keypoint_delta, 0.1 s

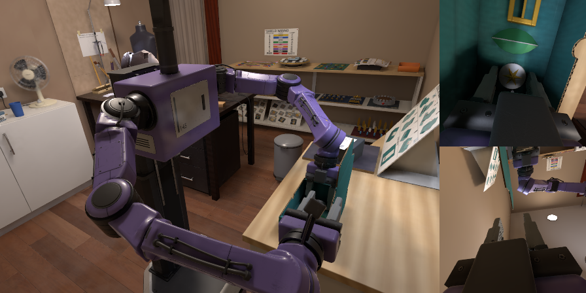R 185 350 426, 55 0 83, -83 4 55, 40. L 277 554 679, -14 96 -24, -83 2 56, 55. Base. Camera 573, -3 44 90, 100 7 0

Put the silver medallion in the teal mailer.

R500500500 L500501500496500502504500497 B500500500
